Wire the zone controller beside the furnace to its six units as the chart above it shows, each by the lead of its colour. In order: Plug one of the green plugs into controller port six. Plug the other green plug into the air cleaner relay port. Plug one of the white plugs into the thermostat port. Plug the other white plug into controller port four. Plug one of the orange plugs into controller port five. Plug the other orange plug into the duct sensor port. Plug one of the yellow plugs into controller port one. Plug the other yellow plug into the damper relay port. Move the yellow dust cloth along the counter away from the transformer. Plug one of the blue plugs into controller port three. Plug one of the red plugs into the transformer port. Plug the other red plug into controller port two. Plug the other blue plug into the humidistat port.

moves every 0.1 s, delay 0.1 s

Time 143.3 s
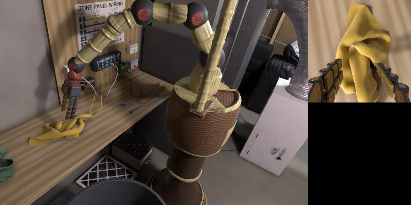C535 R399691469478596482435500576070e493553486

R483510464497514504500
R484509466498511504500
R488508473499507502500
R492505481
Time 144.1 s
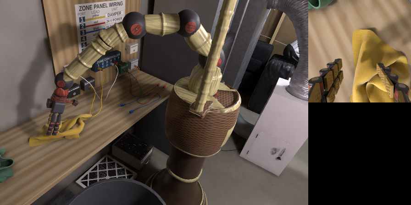C535 R388699449471594485454500589070e488563474

R501500500
R500506502
R498512505
R498519507500500501500
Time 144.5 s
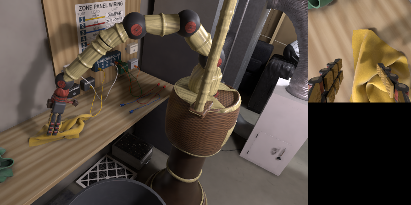C535 R387700449470594484453500589070e487564474

R498522507
R500521504
R501517501
R502511500
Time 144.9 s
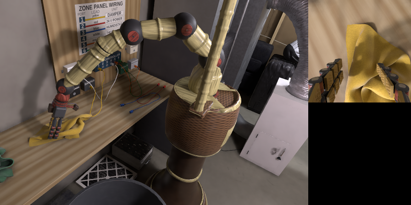C535 R386708451470594485454500589070e485572475

R502507500
R502502500
hold
hold
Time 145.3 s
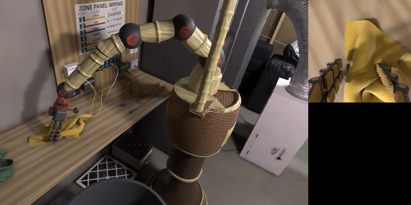C535 R386713451470594485453500589070e484575475

R501498501499500500460
R501498501499500500460
R502498501500500500460
hold
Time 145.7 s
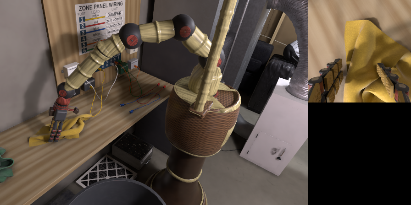C535 R386714451470594484454500589070e484575475

R501497500500500500460
R501498500500500500460
R501498500500500500490
R502498500500500500490
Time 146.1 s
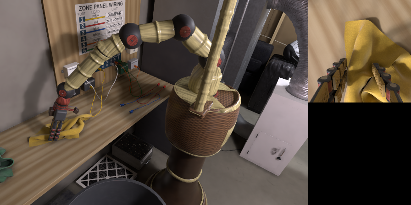C535 R386714451470594484453500589047e484575475

R502497500500500501490
R502498501500500501490
R502498501500500500490
R502498501500500500490
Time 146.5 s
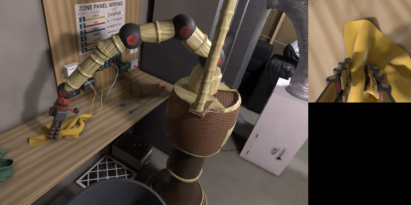C535 R386714451469594484453499589029e484575475

R501497500500500500490
R502498500500500500490
R501498500500500500490
R502498501500500500490
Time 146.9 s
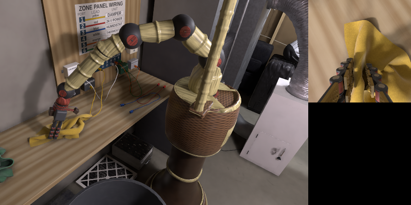C535 R386714451470594484454500589024e484575475

R501497501499500500490
R502497501499500500493
R502498500500500500494
R501498500500500501493
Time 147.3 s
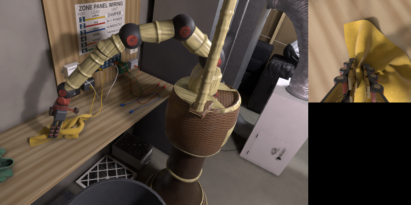C535 R386714451470594484454500589014e484575475

R501498500500500501493
R502497500500500500493
R502497500500500500494
R502498501500500500495
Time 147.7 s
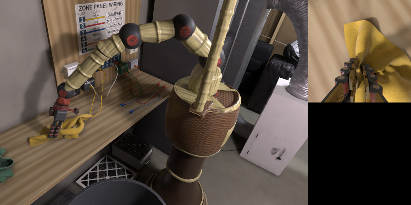C535 R386714451469594484454500589011e484575475

hold
hold
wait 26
R497497498500501500500
R492497495500503500500
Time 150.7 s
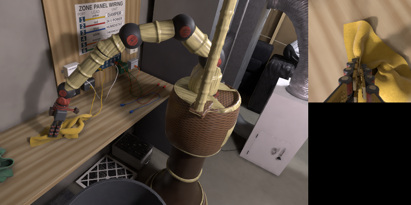C535 R386714451470594484454500589003e484575475

R487496493500507501500
R485495492499511501500
R484495491499513501500
R484495491499513501500
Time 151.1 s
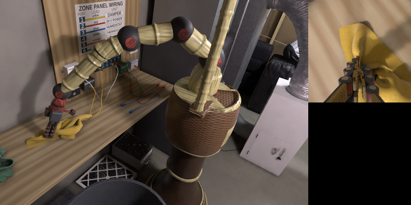C535 R382713449468594486460500592003e482578473

R484496491500513502500
R484497492500513502500
R483497492500513501500
R483497491499513501500
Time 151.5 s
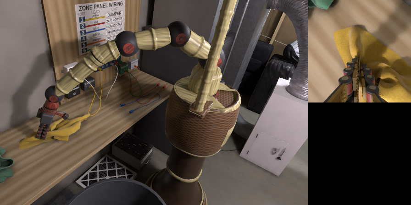C535 R374712446465593492478500598003e481583469

R484498491499513502500
R486498492500512502500
R489497494500509501500
R492497495500505501500
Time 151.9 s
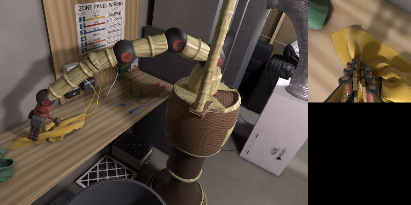C535 R366713443463593499497500600003e479592465

R497498498
hold
hold
hold
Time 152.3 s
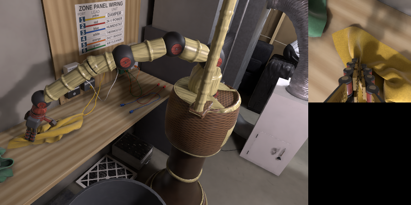C535 R363713441463593502504500600003e478595464

hold
R500498497500499502500
R499498494500499503500
R498498492500499504500
